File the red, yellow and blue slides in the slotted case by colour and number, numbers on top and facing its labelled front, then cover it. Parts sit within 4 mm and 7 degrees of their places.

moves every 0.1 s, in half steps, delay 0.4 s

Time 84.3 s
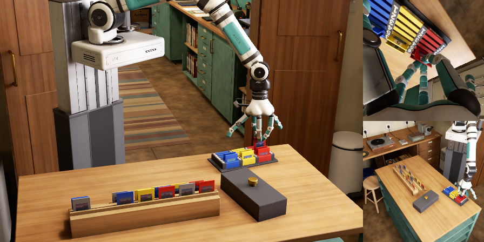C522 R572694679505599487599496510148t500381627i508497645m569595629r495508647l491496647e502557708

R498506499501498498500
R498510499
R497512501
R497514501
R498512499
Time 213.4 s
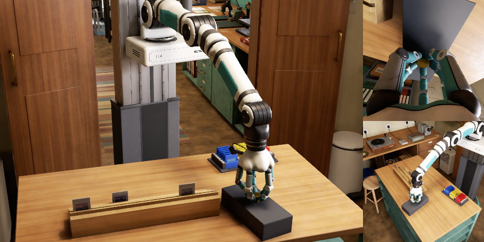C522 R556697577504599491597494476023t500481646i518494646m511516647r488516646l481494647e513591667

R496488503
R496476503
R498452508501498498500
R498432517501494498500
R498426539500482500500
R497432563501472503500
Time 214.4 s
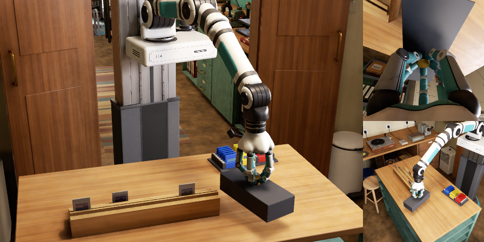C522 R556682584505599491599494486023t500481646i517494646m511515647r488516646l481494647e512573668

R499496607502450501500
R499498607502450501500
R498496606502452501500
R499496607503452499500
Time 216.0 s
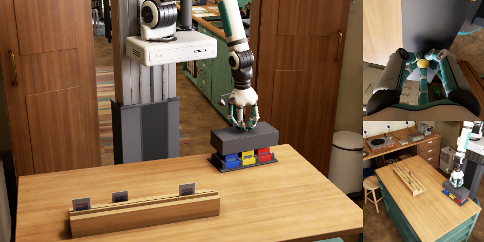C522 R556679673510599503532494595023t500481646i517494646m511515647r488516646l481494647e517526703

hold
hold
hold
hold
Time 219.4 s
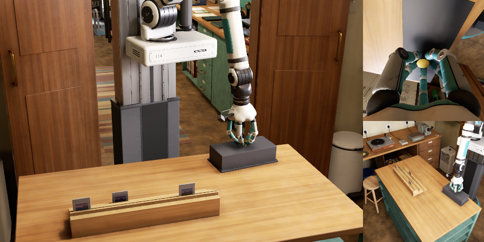C522 R555695673509600502532496595027t500479646i520494646m512517647r487518646l479493647e524537697

Rt500489501i513496501m508510500r493510501l489496500
Ri509497501m505507500r496506501l493498500
Rt500497500i504499500m502503500
hold
hold
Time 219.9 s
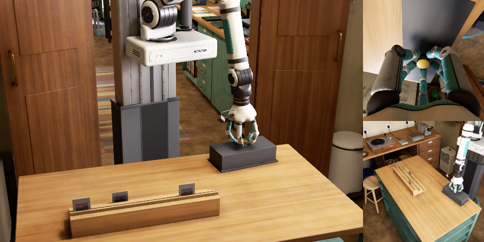C522 R555695673509600502532496595044t500470646i528491646m517524646r482524646l472491647e524537697

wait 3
R497492501
R497486501
R496468503
R492444507
R476424521
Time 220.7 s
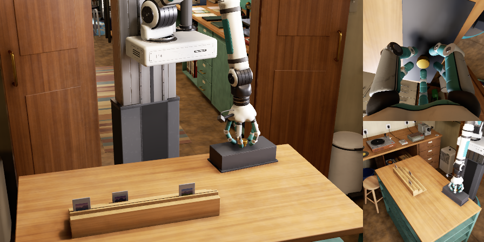C522 R555695673509600502532496595051t500467646i531490646m519527647r480527647l469490647e524537697

R456416543
R441420558
R436432564
R446452553
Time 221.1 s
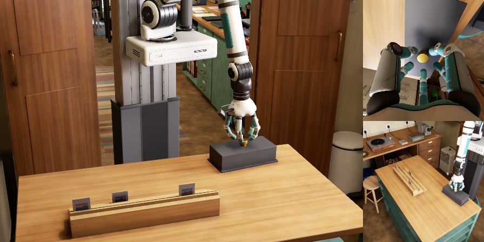C522 R555688673509600502532496595051t500467646i531490646m519527647r480527647l469490647e521531700

R467476530
R485492512
hold
hold
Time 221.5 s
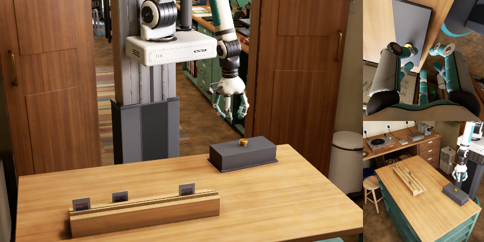C522 R542670686509600501532496595051t500467646i531490646m519527647r480527647l469490647e505513716

hold
hold
hold
hold
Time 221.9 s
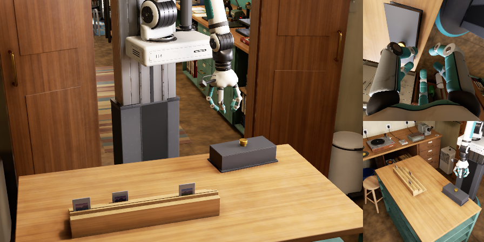C522 R539668689509600502532496595051t500467646i531490646m519527647r480527647l469490647e504512717

hold
hold
hold
hold
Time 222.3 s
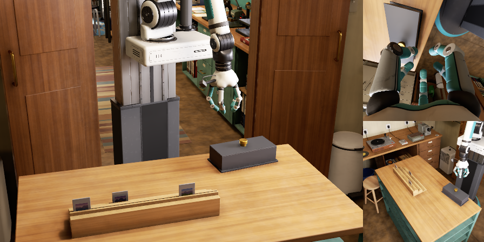C522 R539668689509600502532496595051t500467646i531490646m519527647r480527647l469490647e504512717

hold
hold
hold
hold
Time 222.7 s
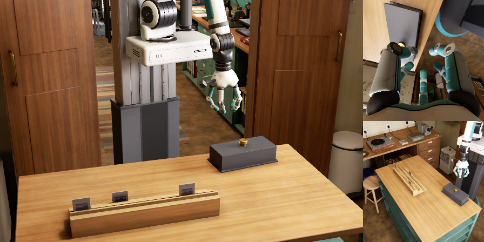C522 R539668689509600502532496595051t500467646i531490646m519527647r480527647l469490647e504512717

done
